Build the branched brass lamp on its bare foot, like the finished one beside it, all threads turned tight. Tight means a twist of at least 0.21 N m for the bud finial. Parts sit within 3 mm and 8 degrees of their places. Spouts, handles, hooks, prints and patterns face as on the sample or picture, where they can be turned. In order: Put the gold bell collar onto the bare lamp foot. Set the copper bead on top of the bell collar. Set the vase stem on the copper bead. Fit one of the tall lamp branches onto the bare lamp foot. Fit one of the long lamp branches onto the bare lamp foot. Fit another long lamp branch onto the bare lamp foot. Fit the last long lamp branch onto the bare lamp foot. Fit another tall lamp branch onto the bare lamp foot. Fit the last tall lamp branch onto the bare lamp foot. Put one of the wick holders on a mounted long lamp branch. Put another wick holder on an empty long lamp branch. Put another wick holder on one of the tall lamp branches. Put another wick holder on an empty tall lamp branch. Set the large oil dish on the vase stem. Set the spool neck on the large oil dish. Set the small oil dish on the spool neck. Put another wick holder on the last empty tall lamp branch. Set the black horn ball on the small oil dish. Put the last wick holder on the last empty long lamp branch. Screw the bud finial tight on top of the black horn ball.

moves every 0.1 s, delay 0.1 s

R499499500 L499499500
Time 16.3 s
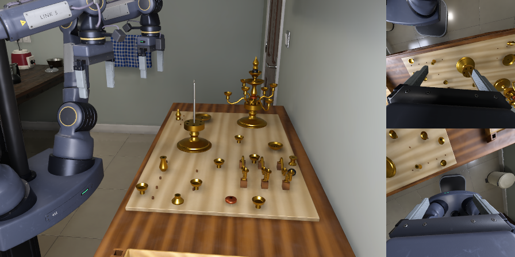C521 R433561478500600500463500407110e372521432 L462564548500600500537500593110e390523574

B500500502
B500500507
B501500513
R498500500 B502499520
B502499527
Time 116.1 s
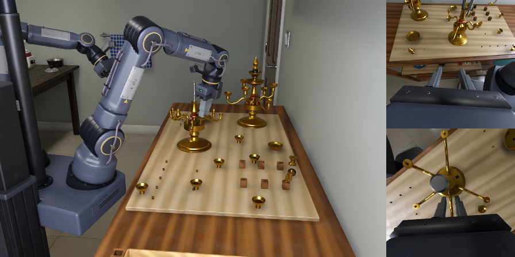C521 R507603560483597514559499581020e462525500 L427588596566573483476500403042e318527574

R516471478500511501500
R524484468500513500500
R529493461500513500500
R530498459501512500500
R532500457501513501500
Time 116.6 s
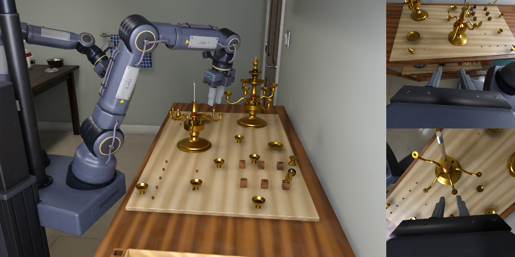C521 R518590547485597518574499567028e460524496 L427588595566573483475500403042e318527574

R532500457500513501500
R531500459500512500500
R531499458500512500500
R530499458500512500500
R530500458500513500500
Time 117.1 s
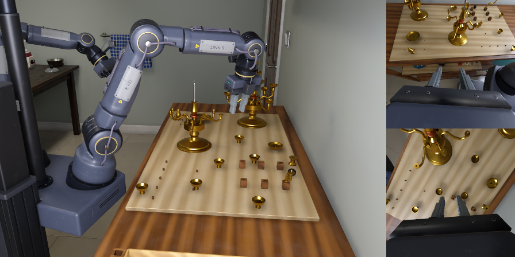C521 R536591524489597522588500547028e466527498 L427588596566573483476500403042e318527574

R531503458500513500500
R530507459500513500500
R527517463500512500500
R525526466500513499500
R523533469500513499500
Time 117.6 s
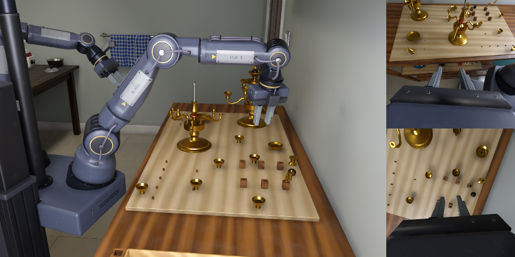C521 R553595503493597525597500526028e479536498 L427588595566573483476500403042e318527574

R522535469500513500500
R522535470500512500500
R521534471500512500500
R517528476500512499500
R513521482500511499500
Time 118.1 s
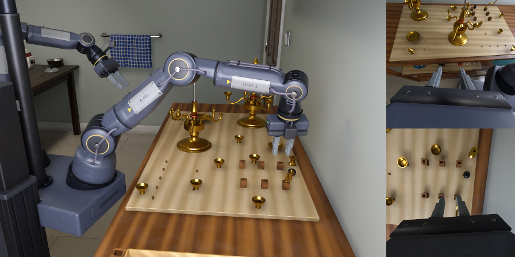C521 R566613487499597526600501503028e491549493 L427588595566573483476500403042e318527574

R507511490500507499500
R503505495500504500500
R500500498
hold
hold
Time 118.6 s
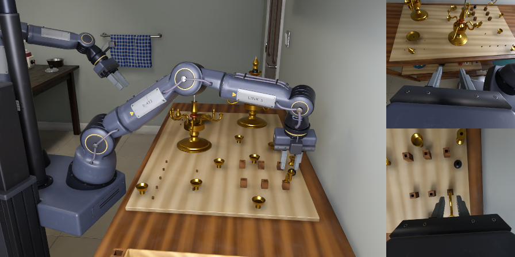C521 R570620482502597526600500490028e495554491 L427588596566573483476500403042e318527574

hold
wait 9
R499509500
R499519501
R498520501
R498515500
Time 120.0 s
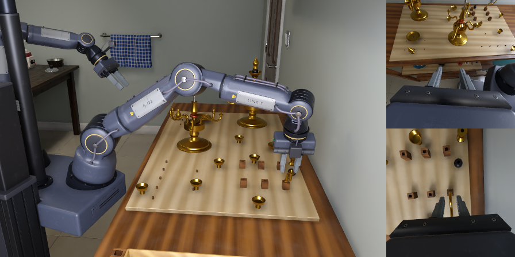C521 R570624482502597526600500491028e495555491 L427588596566573483476500403042e318527574

R498508499
R499503499
hold
hold
R498499500500500500472
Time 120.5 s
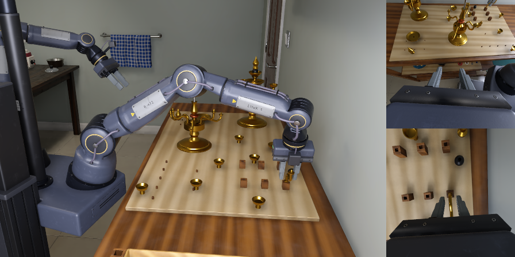C521 R570629482502597526600501490028e496556491 L427588596566573483476500403042e318527574

hold
R499498499
hold
hold
hold
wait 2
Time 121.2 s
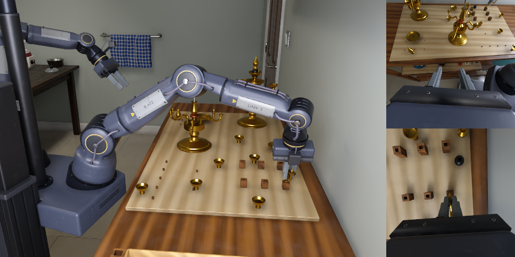C521 R570629482502597526600501491007e496556491 L427588596566573483476500403042e318527574

R499498500
R498490499
R498480499
R498472500500501499500
R498470503500504500500
R496469510500509500500
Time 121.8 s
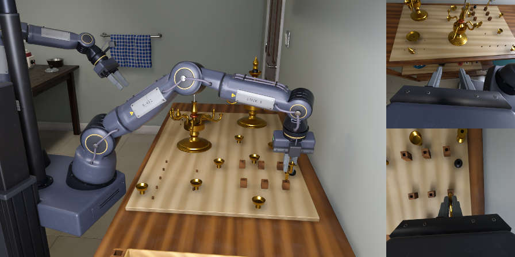C521 R570620482503597526599500489007e494554491 L427588595566573483476500403042e318527574

R494472517500513500500
R493475521500516500500
R493476523500518500500
R493477523500519500500
R493476523500519500500
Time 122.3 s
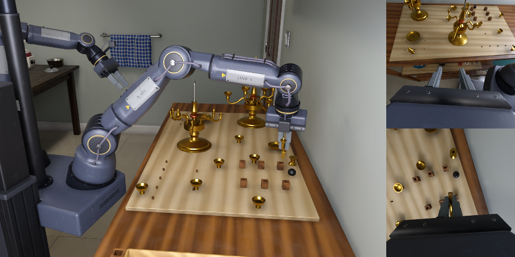C521 R567607492510597524593500462007e486543496 L427588596566573483476500403042e318527574

R493476523500519500500
R492476523500518500500
R492477523500519500500
R493477523500519500500
R493477523500519501500
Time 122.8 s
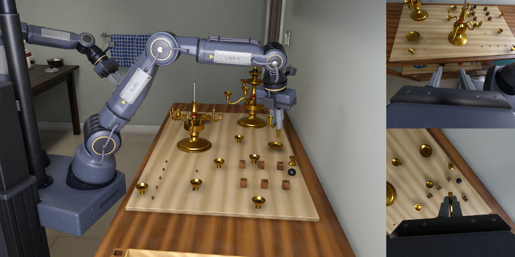C521 R564595505517597518573500432007e476534501 L427588596566573483476500403042e318527574

R492476524500519501500
R491478524500519500500
R489481524500519500500
R486488524501518500500
R482494525501519500500
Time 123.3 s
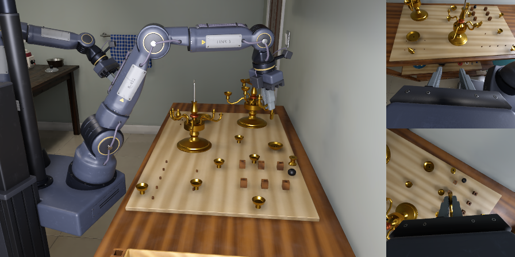C521 R559584518522597511545500411007e469529504 L427588596566573483476500403042e318527574

R480497525500519500500
R479498527500519501500
R480499526500519501500
R480499526500519500500
R479499526500519500500
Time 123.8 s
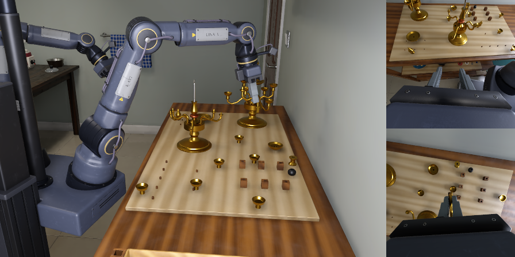C521 R549583533524597502511500401007e462525504 L427588596566573483476500403042e318527574

R478499526501519500500
R479499526501519501500
R479499526500519501500
R479499526500519500500
R479499526500519500500e496499516
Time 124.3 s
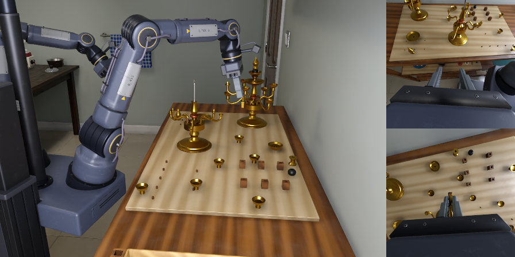C521 R538583547523597494476500403007e459524506 L427588596566573483476500403042e318527574

R479498526501519500500e496500519
R479499526501519500500e497502519
R478499526500519500500e498503519
R478499526500519501500
R478499527501519501500
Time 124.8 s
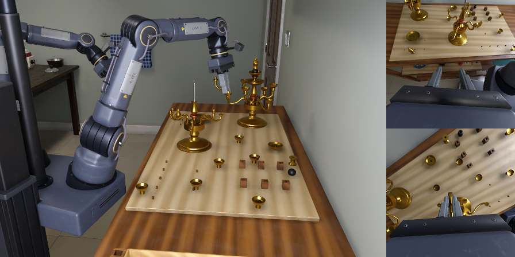C521 R527583562520597487444500417007e457525515 L427588596566573483476500403042e318527574

R479499526501519500500
R479499526500519500500
R479500526500519500500
R478502524500519500500
R479504519501519500500
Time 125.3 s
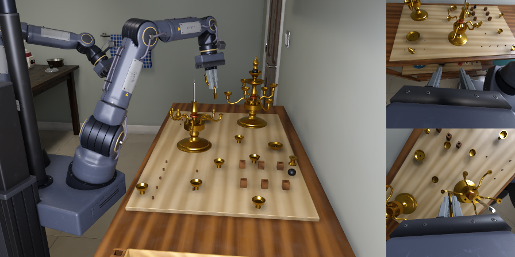C521 R516584576514597481418500442007e456527528 L427588596566573483476500403042e318527573

R480512510501519500500
R481520501500519500500
R481525494500519501500
R481526492501519500500
R483524492501519500500
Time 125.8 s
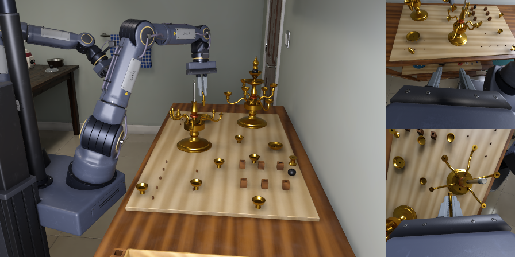C521 R506593579506597477403500475007e453528532 L427588596566573483475500403042e318527573

R485521493501519500500
R489516495500517500500
R492511496500515500500
R494506498500511500500
R497502498500506500500
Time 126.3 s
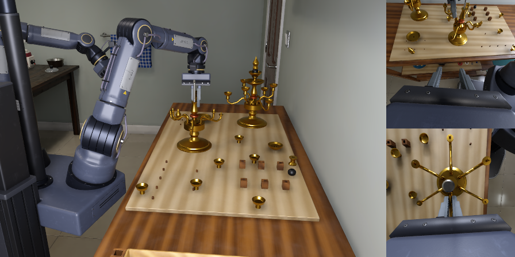C521 R500603576499597477400500506007e451527531 L427588596566573483476500403042e318527573

R498500499
hold
hold
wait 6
R499500498500500501500
R499501498
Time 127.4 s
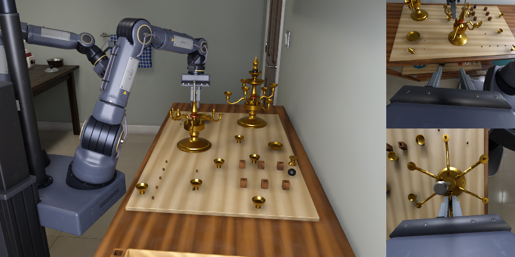C521 R499603576498597477400500509007e451527531 L427588596566573483476500403042e318527573

R499501499
R499502499
R499504499
R499505499
R499506499
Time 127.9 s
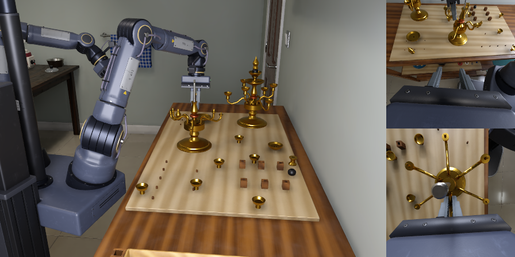C521 R499605576497597477400499509007e451527532 L427588596566573483476500403042e318527573

R500507499
R500507499
R499507499
R499506499
R499504499
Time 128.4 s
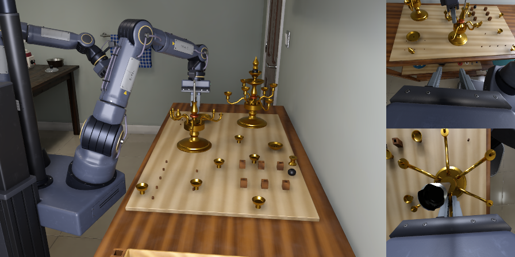C521 R499609576497597477400499509007e451528533 L427588596566573483476500403042e318527573

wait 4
R499500499
hold
R500500498
hold
hold
R499500498500501500513
hold
hold
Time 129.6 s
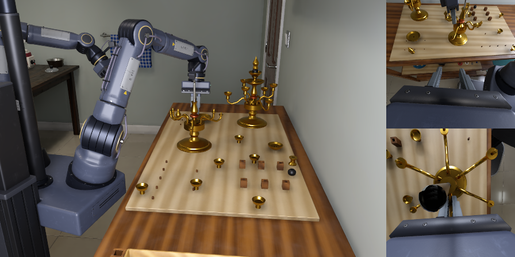C521 R499610576497597478400499510007e452528533 L427588596566573483476500403042e318527573

hold
hold
hold
R500490501500499500500
R501474504500498500500
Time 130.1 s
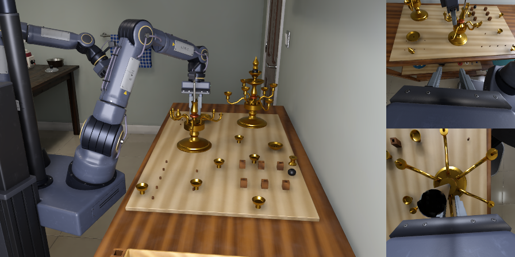C521 R499610575497597477400499510020e452528533 L427588596566573483475500403042e318527573

R504462505502496500500
R508458502503493500500
R519465499504490500540
R534479497504489499500
R547491495504488500500
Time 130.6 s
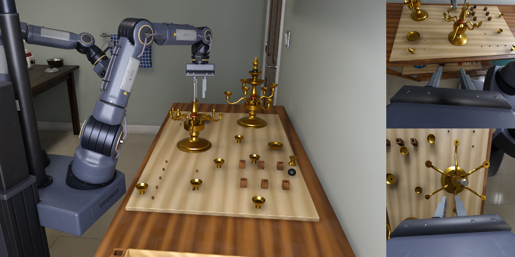C521 R506592577499598482400499497021e452527530 L427588595566573483476500403042e318527573

R552498495504488500500
R549505495504488500500
R543515495505488500500
R535527497505488500500
R526539498504489500500
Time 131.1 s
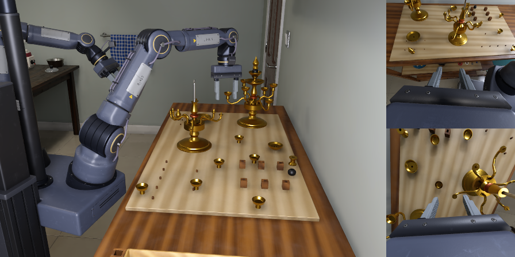C521 R531595575502599490403499475060e465535535 L427588596566573483476500403042e318527573

R521547498504488501500
R519548498505488501500
R516541498504489501500
R512534499504490501500
R508523499503492501500
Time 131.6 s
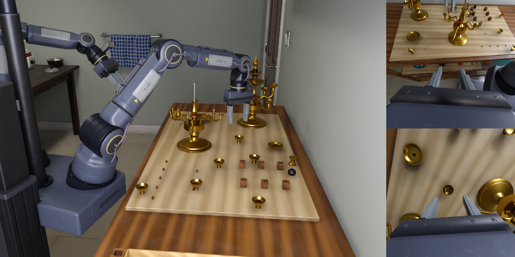C521 R543619575501600497411499455060e475544537 L427588596566573483476500403042e318527573

R504512499502495500500
R501504499
hold
hold
R499498500
hold
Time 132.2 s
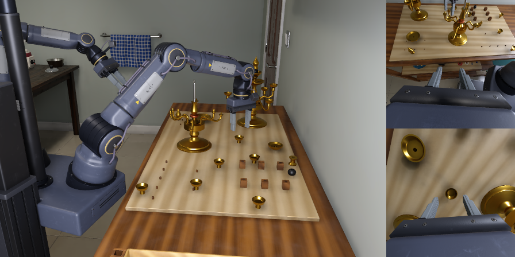C521 R544625575500600500414500449060e478546537 L427588596566573483476500403042e318527573

hold
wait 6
R498511499
R497522498
R497523498
R498517499
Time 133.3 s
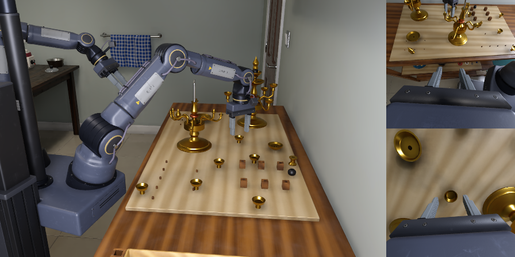C521 R544631574500600500414500449060e478547538 L427588596566573483476500403042e318527573

R499510499
R499504499
hold
hold
R499499500500500500460
R499499500500500500460
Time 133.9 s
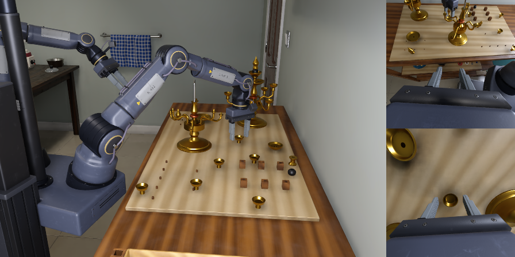C521 R544635574500600500414500449060e479549538 L427588596566573483476500403042e318527573

R499499499500500500460
hold
R499499499500500500460
R499499499500500500460
R499499500500500500490
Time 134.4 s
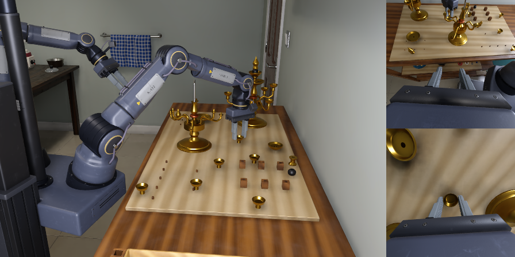C521 R544635574500600500414500449036e479549539 L427588596566573483476500403042e318527573

R499499500500500500490
R499497499500500500490
R498486499
R497474499
R495463500
R493457500500500501500
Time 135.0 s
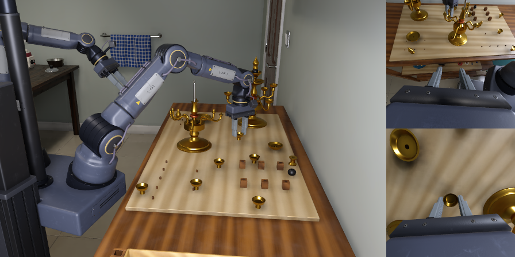C521 R544630574500600500414500449036e478547538 L427588596566573483476500403042e318527573

R491455500
R489454500499500502500
R485459501
R479466502499500501500
R473480503499500501500
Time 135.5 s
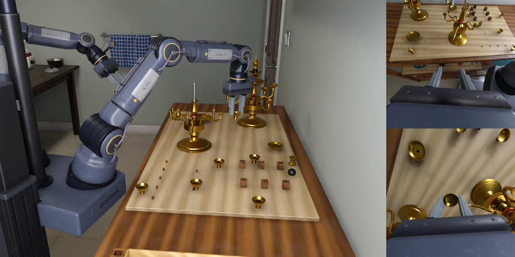C521 R539607575498600499414497449036e473541534 L427588596566573483476500403042e318527573

R470491503
R478497502500500501500
R488499500500500501500
hold
hold
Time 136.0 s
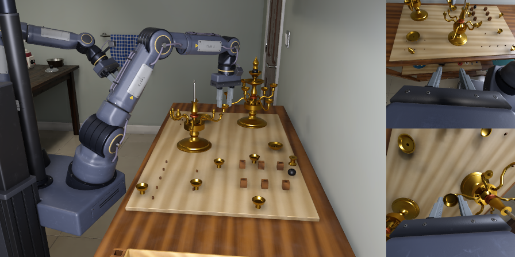C521 R527602576496600498414496449036e467534531 L427588596566573483475500403042e318527573

hold
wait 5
R496498504
R494499507
R494500507
R496502504
